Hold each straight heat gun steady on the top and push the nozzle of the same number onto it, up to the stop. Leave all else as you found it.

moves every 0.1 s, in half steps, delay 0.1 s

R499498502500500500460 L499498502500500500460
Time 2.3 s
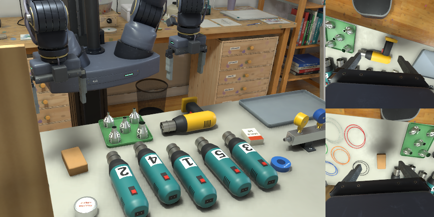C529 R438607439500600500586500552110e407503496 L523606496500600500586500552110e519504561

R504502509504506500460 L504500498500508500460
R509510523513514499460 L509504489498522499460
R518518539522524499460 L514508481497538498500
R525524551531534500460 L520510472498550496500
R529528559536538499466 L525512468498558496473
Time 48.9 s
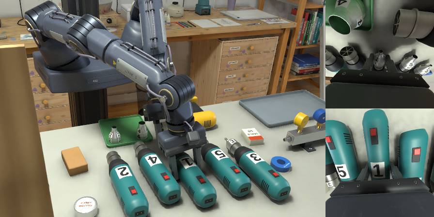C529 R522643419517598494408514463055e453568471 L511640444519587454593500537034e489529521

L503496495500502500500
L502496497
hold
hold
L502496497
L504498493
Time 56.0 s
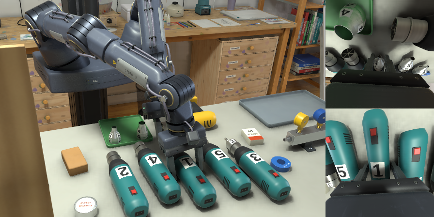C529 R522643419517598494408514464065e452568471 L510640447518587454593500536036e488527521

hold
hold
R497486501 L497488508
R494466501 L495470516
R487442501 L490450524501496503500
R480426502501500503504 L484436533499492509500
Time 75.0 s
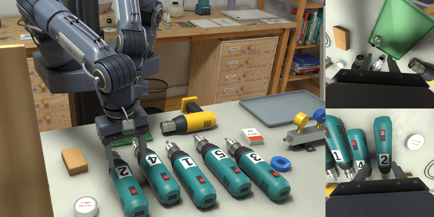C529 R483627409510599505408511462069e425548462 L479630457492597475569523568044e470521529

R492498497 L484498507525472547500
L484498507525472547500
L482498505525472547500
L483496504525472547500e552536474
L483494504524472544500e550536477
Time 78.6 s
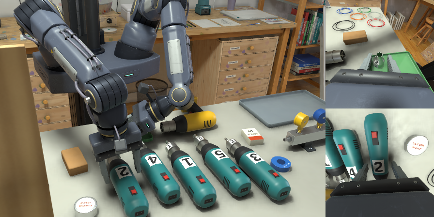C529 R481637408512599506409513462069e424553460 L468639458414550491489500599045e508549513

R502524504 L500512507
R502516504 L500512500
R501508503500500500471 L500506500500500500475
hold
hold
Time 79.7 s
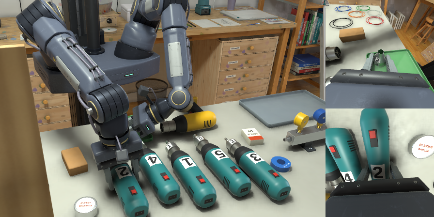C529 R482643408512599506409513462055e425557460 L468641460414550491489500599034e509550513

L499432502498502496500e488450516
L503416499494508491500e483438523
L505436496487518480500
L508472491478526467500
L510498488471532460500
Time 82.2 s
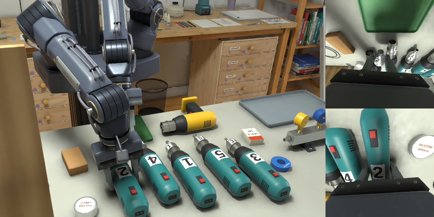C529 R482643408511599506409513462055e426557460 L479630441512587451597500523034e461527527

hold
hold
R501502503498500499500 L488512497
L475526491
L464536489
L464538487
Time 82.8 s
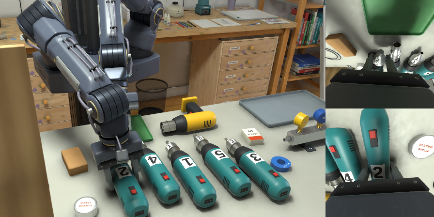C529 R482643408512599506409513462055e426557460 L475634439512587452597500524034e459530526

L474534488
L489524491
L499512490
L502502489
L500498493
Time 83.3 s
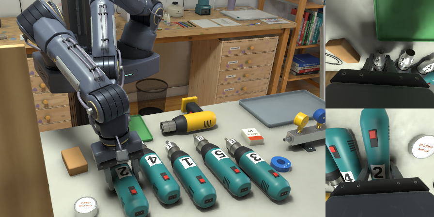C529 R482643408512599506409513462055e426557460 L471641436512587452597500523034e455538523

L496498495
L495498497498498499500
L495498497498496499500
L496498495500488500500
L498498496499480502500
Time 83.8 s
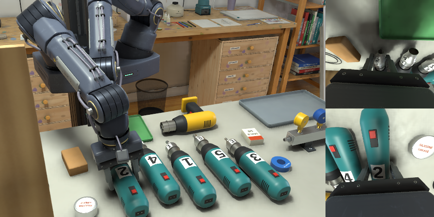C529 R482643408512599506409513461055e426557460 L470641434514586452596500526034e453540523

L499498497499478502500
L502498497500484500500
L504498493
L506498494
L506498494
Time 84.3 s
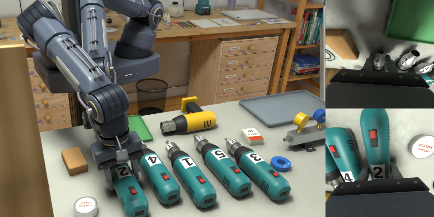C529 R481643408512599506409513461055e426557460 L470641433520587454592500539034e447545524

hold
hold
hold
L503496499
L505496496
L506496490
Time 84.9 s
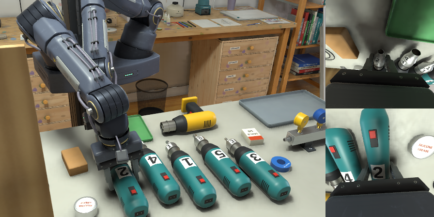C529 R481643408512599506409513462055e426557460 L471641432520587454592500539034e447545523

L509496486
L510494485
L512494481
L513494480
L513492480
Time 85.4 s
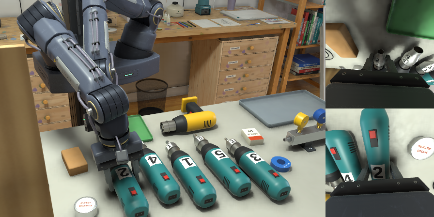C529 R482643407512599505408513462055e426558460 L471641430519587455592500539034e449547521

R498502515 L513492480
hold
L509492489
L503494502
L499494509494502498500
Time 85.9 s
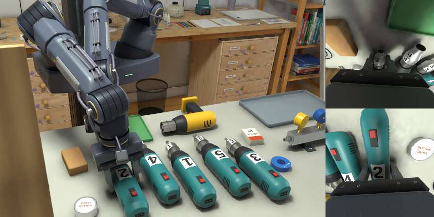C529 R482643407512599504408513462055e426557460 L472641429519588456592500539034e450547521

L497496512
L498496511
hold
hold
R501498503500500500500 L501498503
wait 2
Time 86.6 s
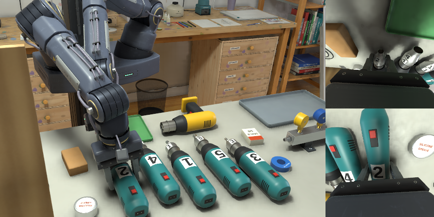C529 R482643408512599505408513462055e425556460 L472641430519587454592500539034e449546522

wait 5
R501498503500500500511 L501498503500500500510
hold
hold
hold
hold
R499486502 L497486508
R496466500 L494468517
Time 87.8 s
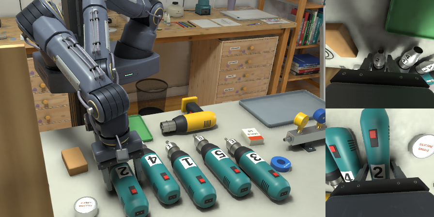C529 R482643408512599505408513462066e425556460 L472641430519587454592500539044e449546522

R490440501501500498500 L491448530
R485422505501500498540 L492434540500500500540
R472416522500500500540 L496430554500500500540
R457422549500500500540 L506436573500500500540
R446432567500500500540 L515442585500500500540
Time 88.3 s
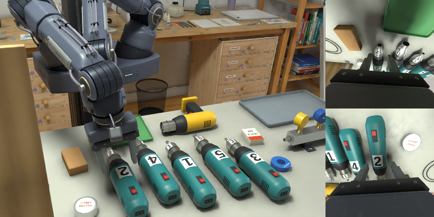C529 R478627409512599506409514462066e420546462 L470627439519586454592500538044e447533531

R439434575500500500540 L519444590500500500540
R446444567502500501540 L518452580501500498537
R458454556502500501540 L513462565
R473472535502500501540 L509478541
R487486518500500500535 L506488520
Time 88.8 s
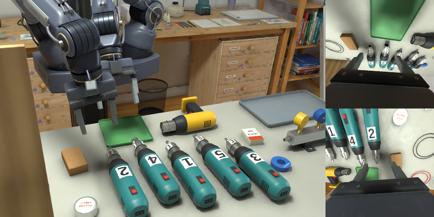C529 R464612426513599505409514462075e403524472 L474614459519586453592500538103e448516547

L503496507
R501498503
hold
hold
L501498503
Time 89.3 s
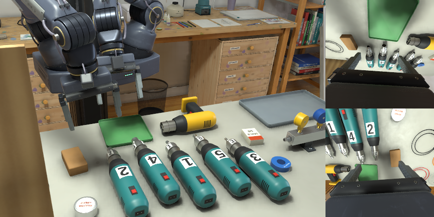C529 R463610428513599506409514462110e402522474 L475613462519587454592500538110e449514549

hold
hold
hold
hold
hold
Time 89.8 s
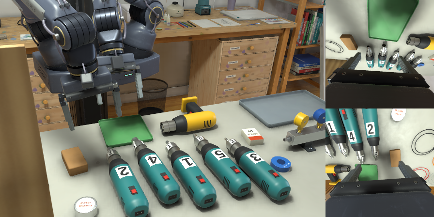C529 R463610428513599506409514462110e402522474 L475613462520587454592500538110e449514549

hold
hold
hold
hold
hold
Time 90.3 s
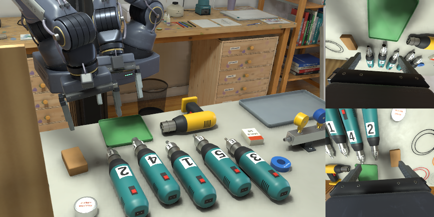C529 R463610428513599506409514462110e402522474 L475613462520587454592500538110e449514549

done
